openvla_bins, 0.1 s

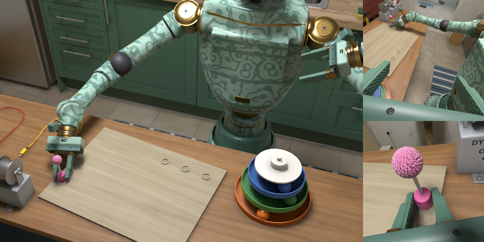R -380 170 1364, -5 95 -31, -100 -3 6, 28. L 357 -153 1241, -87 19 46, 25 -64 72, 110. Camera 1043, -1 -76 -65

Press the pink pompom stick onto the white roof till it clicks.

134 121 121 128 128 128 1 128 128 128 128 128 128 255
